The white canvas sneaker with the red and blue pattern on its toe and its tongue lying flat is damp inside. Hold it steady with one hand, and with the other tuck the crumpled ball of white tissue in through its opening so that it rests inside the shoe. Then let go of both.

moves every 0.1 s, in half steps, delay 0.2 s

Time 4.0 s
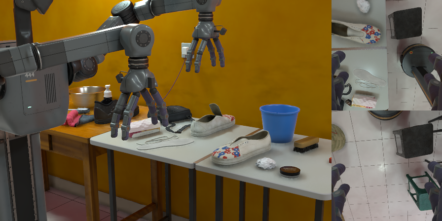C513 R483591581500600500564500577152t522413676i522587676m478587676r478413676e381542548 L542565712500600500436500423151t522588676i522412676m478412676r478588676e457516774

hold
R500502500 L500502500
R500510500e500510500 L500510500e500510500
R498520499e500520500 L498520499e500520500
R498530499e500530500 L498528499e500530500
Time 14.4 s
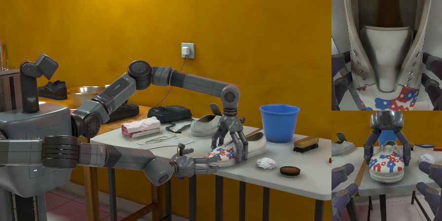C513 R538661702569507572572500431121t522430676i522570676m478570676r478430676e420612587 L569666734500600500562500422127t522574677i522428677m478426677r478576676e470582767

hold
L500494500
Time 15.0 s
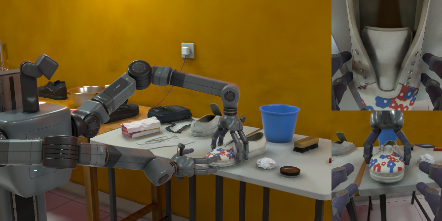C513 R538661702569507572572500431121t522430676i522570676m478570676r478430676e420612587 L570664734500600500562500422133t522576676i522424676m478424677r478576676e470581767

L523410480500510500500i500511500m500510500r500489500
L540428468500518500500t500497500i500511500m500510500r500489500
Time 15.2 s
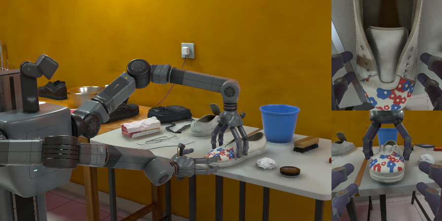C513 R538661702569507572572500431121t522430676i522570676m478570676r478430676e420612587 L570655734500600500562500422116t522566676i522431676m478430677r478569676e469578765

L552460460500522500500t500497500m500510500r500491500
L557486456500524500500t500495500i500504500m500503500r500496500
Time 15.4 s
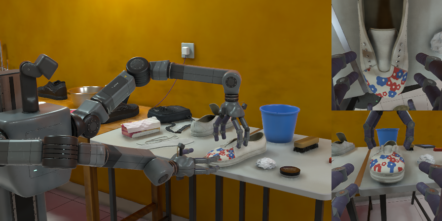C513 R538661702569507572572500431121t522430676i522570676m478570676r478430676e420612587 L573646731500600500558500419107t522563676i522437676m478436676r478563676e473577760

L560496456500524500500t500494500i500503500m500504500r500497500
L557496456500524500500t500501500i500505500m500504500r500495500e547510420
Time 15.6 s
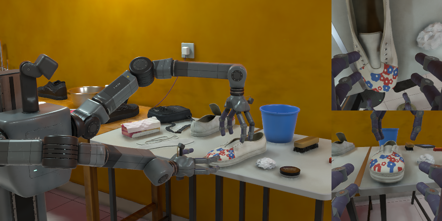C513 R538661702569507572572500431121t522430676i522570676m478570676r478430676e420612587 L579642726500600500551500414100t522561676i522442676m478442676r478558676e478578753

L556498455500524497500t500501500i500501500m500502500r500499500
L553498458500522497500t500501500i500502500m500501500r500498500
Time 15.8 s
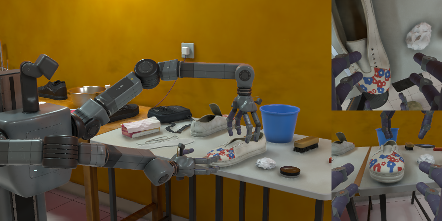C513 R538661702569507572572500431121t522430676i522570676m478570676r478430676e420612587 L586642721499600500542500409095t522557676i522443676m478442676r478557676e484579744

L546500467500518497500t500494500i500507500m500507500r500493500
L542502469500516497500t500498500i500501500m500501500r500499500e534536438
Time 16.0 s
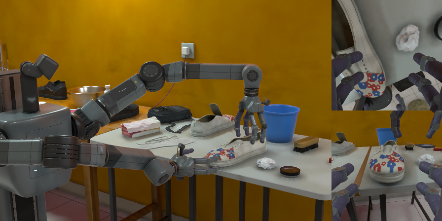C513 R538661702569507572572500431121t522430676i522570676m478570676r478430676e420612587 L592642716499600500534500406095t522560676i522445676m478444676r478555676e489583736

L538500471498516499500t500498500i500498500m500499500r500502500e535546433
L529498477501512498500
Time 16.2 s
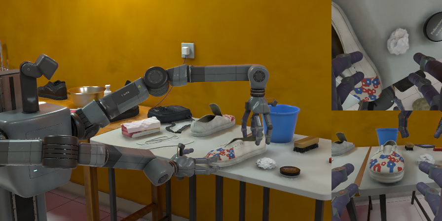C513 R538661702569507572572500430121t522430676i522570676m478570676r478430676e420612587 L597642713499600500527500404089t522556676i522448676m478447676r478552676e493587729

L520500488501508498500
L515498491498506499500
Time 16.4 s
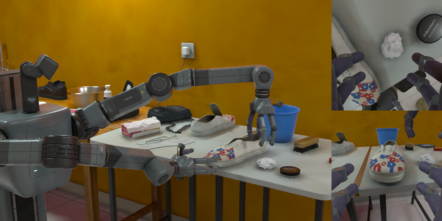C513 R538661702569507572572500431121t522430676i522570676m478570676r478430676e420612587 L601642710499600500522500402091t522556676i522447676m478446677r478553676e497593722

L509498492498504499500e517558478
Le507528491
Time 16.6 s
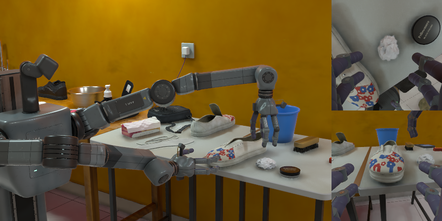C513 R538661702569507572572500431121t522430676i522570676m478570676r478430676e420612587 L603642709500600500519500402092t522556676i522445676m478445676r478555676e499600719

hold
L497498500
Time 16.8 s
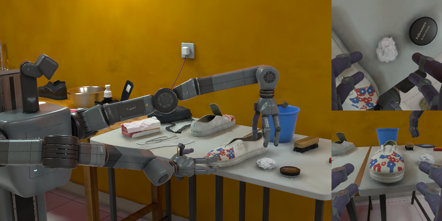C513 R538661702569507572572500431121t522430676i522570676m478570676r478430676e420612587 L604642708500600500517500402092t522556676i522445676m478445676r478555676e500604718

hold
hold
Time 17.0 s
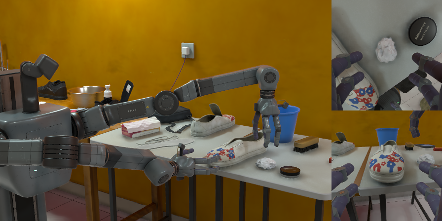C513 R538661702569507572572500431121t522430676i522570676m478570676r478430676e420612587 L603642707500600500517500402092t522556676i522445676m478445676r478555676e500604718

R508500509t500501500i500499500m500499500r500501500 L503512500t500493500i500507500m500507500r500493500e496486505
R520500520 L504528501t500499500i500502500m500501500r500498500e494474508
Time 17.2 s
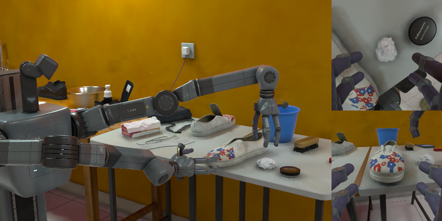C513 R538661702569507572572500431121t522430676i522570676m478570676r478430676e420612587 L603642707500600500518500402092t522556676i522445676m478445676r478555676e500604718

R534504537 L506552505t500495500i500507500m500506500r500493500e493472512
R550508550 L508572506t500495500i500505500m500504500r500495500
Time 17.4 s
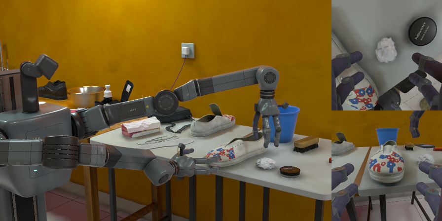C513 R539661704569507572572500431121t522430676i522570676m478570676r478430676e421614590 L604644707500600500518500402087t522553676i522447676m478447676r478553676e500601719

R555510553 L508578503t500495500
R550510550 L504572501t500495500i500505500m500505500r500495500
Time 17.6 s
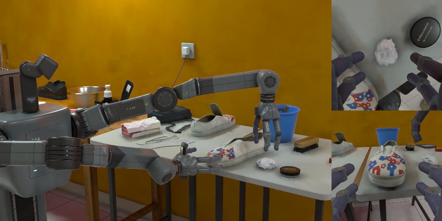C513 R544661708569507572572500431120t522431676i522569676m478569676r478431676e424618596 L604650708500600500518500402084t522552676i522450676m478449676r478551676e499599720

R536506538e510556546 L500552500t500499500i500502500m500502500r500498500
R521506522e503562525 L498532499t500495499i500507499m500507499r500493499
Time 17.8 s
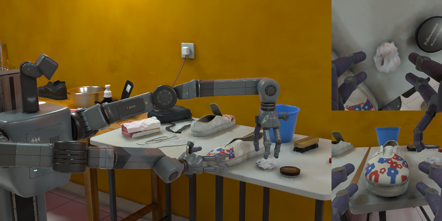C513 R550663714569507572572500431120t522431676i522569676m478569676r478431676e426624603 L605659708500600500518500402077t522548676i522453676m478451676r478547676e499599721

R511502506 L498512499t500499500i500502500m500502500r500498500
R502500501 Lt500495499i500507499m500507499r500493499
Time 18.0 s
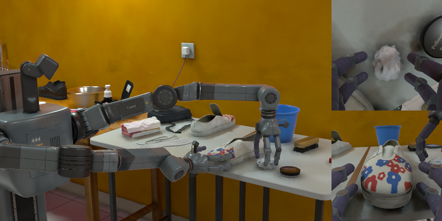C513 R554664718569507572572500431120t522431676i522569676m478569676r478431676e426631606 L605665708500600500518500402074t522547676i522454676m478453676r478546676e499599722

L500498500t500500501i500498500m500499500r500502500
Rt500504500i500496500m500496500r500504500 Lt500496500i500504500m500504500r500496500
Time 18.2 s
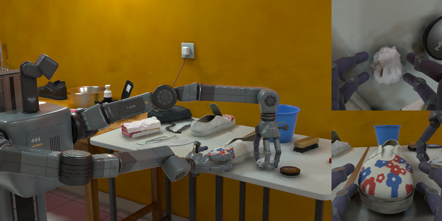C513 R555664719569507572572500431120t522431676i522569676m478569676r478431676e426632607 L605666708500600500518500402069t522545676i522457676m478456676r478543676e499599722

Rt500512500i500489500m500489500r500511500 Lt500489500i500511500m500511500r500489500
Ri500489500m500489500r500511500 Lt500488500m500512500
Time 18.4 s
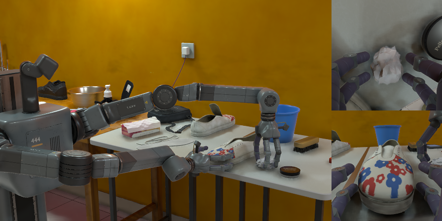C513 R554664719569507572572500431120t522431676i522569676m478569676r478431676e426632607 L605666708500600500518500402066t522544676i522458676m478458676r478542676e499599722

Rt500509500i500489500m500489500r500511500 Lt500488500i500512500m500512500r500488500
Rt500504500i500488500m500501500r500498500 Lt500488500i500512500m500512500r500488500
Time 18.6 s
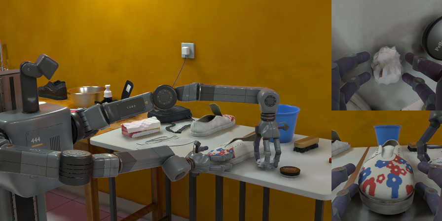C513 R554664719569507572572500431106t522438676i522563676m478563676r478436676e426632607 L605666708500600500518500402054t522537676i522464676m478463676r478536676e499599722

Rt500503500i500488500r500498500 Lt500488500i500512500m500513500r500488500
Rt500505500i500488500 Lt500488500i500512500m500514500r500487500
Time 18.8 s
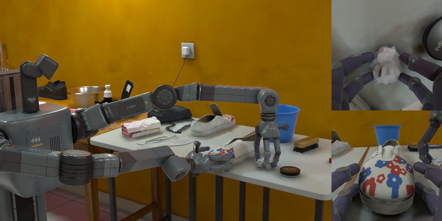C513 R554664719569507572572500431095t522443676i522557676m478563676r478437676e426632607 L605666708500600500518500402042t522530676i522470676m478467676r478532676e499599722

Rt500506500i500488500 Lt500488500i500513500m500502499r500499499
Rt500507500i500495500 Lt500495498i500508498m500509497r500491497
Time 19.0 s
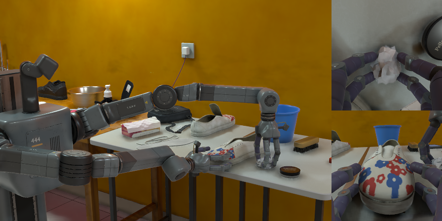C513 R554664719569507572572500431086t522444676i522549676m478564676r478435676e426632607 L605666708500600500518500402031t522525676i522474677m478471677r478528677e499599722

Rt500506500i500495500 Lt500491497i500514495m500516495r500484495
Rt500511500i500496500 Lt500490495i500517493m500521494r500479494
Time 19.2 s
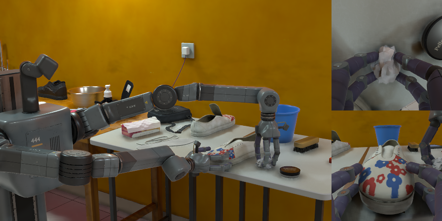C513 R554664719569507572572500431075t522449676i522543676m478564676r478435676e426632607 L605665708500600500518500402024t522520677i522477678m478472678r478528677e499599722

Rt500499500i500498499m500498500r500502500
Rt500503500i500492499m500491501r500510501
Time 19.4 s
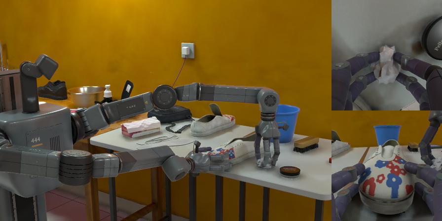C513 R554664719569507572572500431070t522452676i522542676m478564676r478435676e426632607 L605666708500600500518500402021t522519676i522480676m478475677r478524676e499599722

Rt500505499i500486497m500484500r500516500 Li500512496r500487496
Rt500509499i500485497m500483500r500517500 L500498500
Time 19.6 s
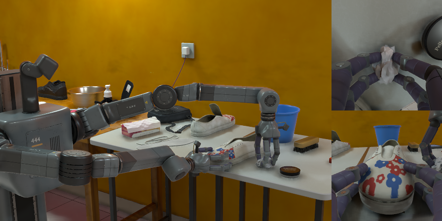C513 R554664719569507572572500431067t522455676i522541676m478563676r478435676e426632607 L605666708500600500518500402016t522517675i522483675m478479676r478520675e499599722

Ri500488498r500517500 L500486500
L499470502500498500500
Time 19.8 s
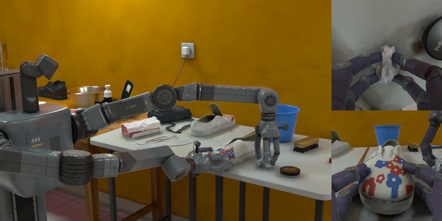C513 R554664719569507572572500431058t522458675i522535675m478561676r478436676e426632607 L605666708500600500518500402015t522517675i522483675m478480676r478519675e499599722

L495444509500492500500
L494422518500486500500
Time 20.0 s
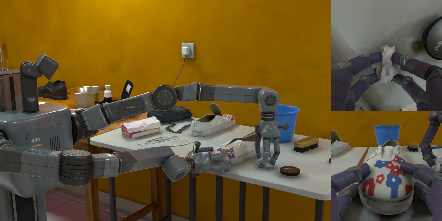C513 R555664719569507572572500431055t522460675i522534675m478561676r478436676e426632607 L605664708500600500518500402015t522517675i522483675m478480676r478519675e499599722

L491410534500480500500
L486416553502476501500
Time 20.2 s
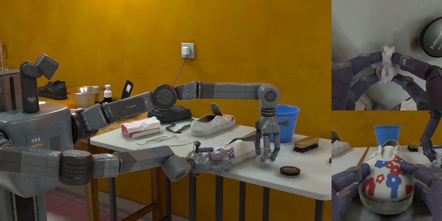C513 R555664719569507572572500431055t522460675i522534675m478561676r478436676e426632607 L605657710500600500522499402015t522517675i522483675m478480676r478519675e498597722

L481440576502474501500
L474468594500472500500
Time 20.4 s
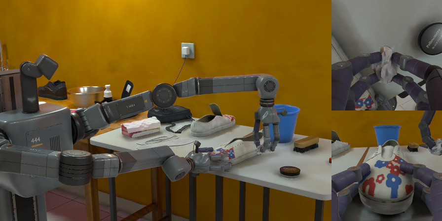C513 R554664719569507572572500431055t522460675i522534675m478561676r478436676e426632607 L604647714501600500530499405015t522517675i522483675m478480676r478519675e498597723

L471486602500472500500
L472496603502474501500
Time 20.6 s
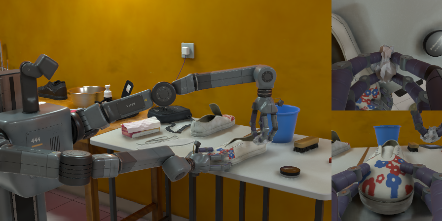C513 R555664719569507572572500431055t522460675i522534675m478561676r478436676e426632607 L602641724500600500540500408015t522517675i522483675m478480676r478519675e495591730

L476500595502476501500
L479500585502478501500
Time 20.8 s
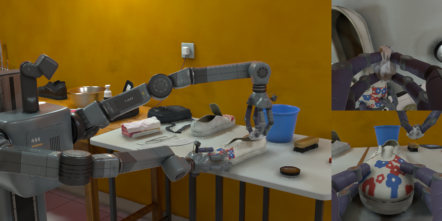C513 R554664719569507572572500431054t522460675i522534675m478561676r478436676e426632607 L599640735501600500549499413015t522517675i522483675m478480676r478519675e492588736

L483498560500484500500
L490500535500492500500
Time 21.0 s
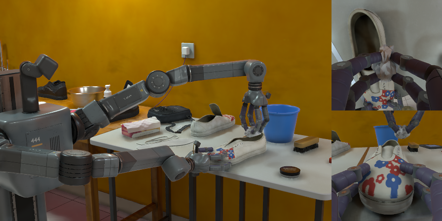C513 R554664719569507572572500431054t522460675i522533675m478561676r478436676e426632607 L596640746500600500557500418015t522517675i522483675m478480676r478519675e490587742

L495500516502496501500
hold
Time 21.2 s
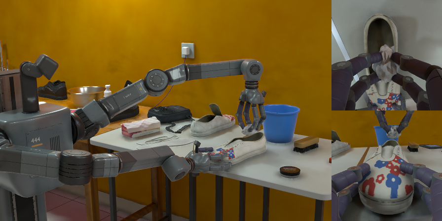C513 R554664719569507572572500431054t522460675i522533675m478561676r478436676e426632607 L594640752500600499561499421015t522517675i522483676m478480676r478519675e488587744

hold
hold
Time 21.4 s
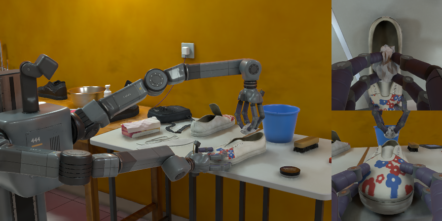C513 R554664719569507572572500431054t522460675i522533675m478561676r478436676e426632607 L594640753500600499562500422015t522517675i522483676m478480676r478519675e488587744

hold
hold
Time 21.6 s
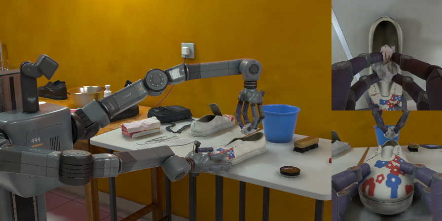C513 R554664719569507572572500431054t522460675i522533675m478561676r478436676e426632607 L594640753500600500562500422015t522517675i522483676m478480676r478519675e489587744

L500498497
hold
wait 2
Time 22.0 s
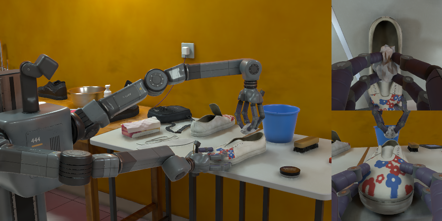C513 R554664719569507572572500431054t522460675i522533675m478561676r478436676e426632607 L594640753500600500562500422015t522517675i522483676m478480676r478519675e489587744

L499508502
L500518503
L500534503
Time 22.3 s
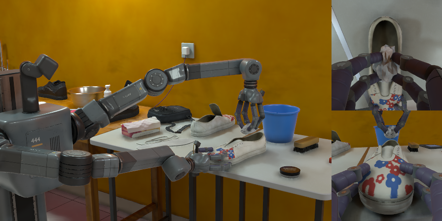C513 R554664719569507572572500431054t522460675i522533675m478561676r478436676e426632607 L594640753500600500562500422015t522517675i522483676m478480676r478519675e488587744

L500546503
L500546503
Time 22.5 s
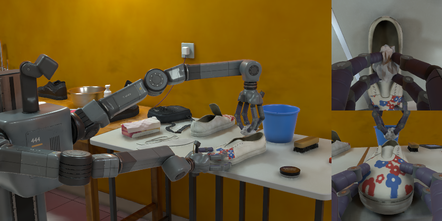C513 R554664719569507572572500431054t522460675i522533675m478561676r478436676e426632607 L594643753500600500562500422015t522517675i522483676m478480676r478519675e488587745

L500538503
L499528502
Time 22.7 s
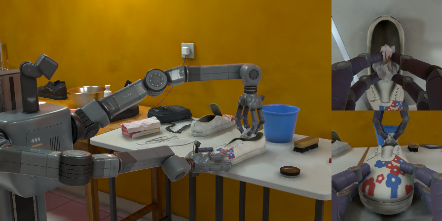C513 R554664719569507572572500431054t522460675i522533675m478561676r478436676e426632607 L594649753500600500562500422015t522517675i522483676m478480676r478519675e488588746

L498520499t500493498i500510496r500489496
Lt500501499i500502498m500504498r500497498
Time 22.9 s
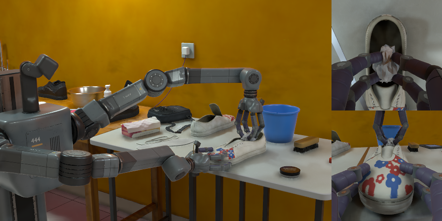C513 R554664719569507572572500431054t522460675i522533675m478561676r478436676e426632607 L594653754500600500562500422015t522517675i522483676m478480676r478519675e488588747

L500498500t500516501i500485500m500488500r500514500
L500494500t500525501i500475500m500477500r500524501
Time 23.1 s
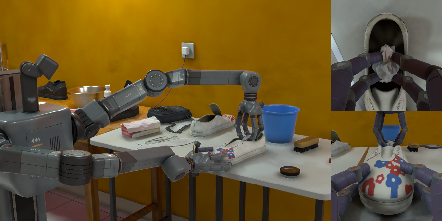C513 R554664719569507572572500431054t522460675i522533675m478561676r478436676e426632607 L594654754500600500562500422015t522517675i522483676m478480676r478518675e488588747

L500492497t500524500i500475500m500476500r500525501
L501496498t500521500i500482500m500476500r500525501
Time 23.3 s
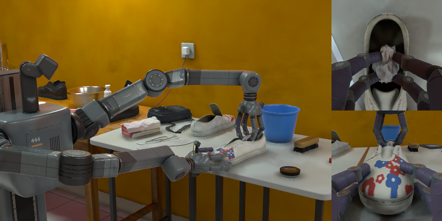C513 R554664719569507572572500431054t522460675i522533675m478561676r478436676e426632607 L594654754500600500562500422032t522526676i522475676m478476675r478523675e488588747

L501494498t500521501i500482501m500473501r500526501
L501490498t500523502i500480502m500469502r500529502
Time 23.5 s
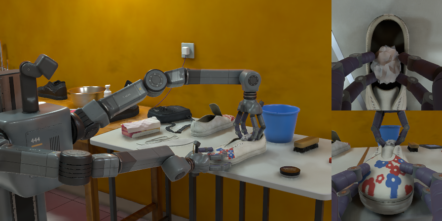C513 R554664719569507572572500430054t522460675i522533675m478560676r478436676e426632607 L594653754500600500562500422045t522532674i522467674m478473674r478528674e488588747

L500486497t500524502i500478502m500465502r500532502
L497484498t500525502i500476502m500462501r500535501
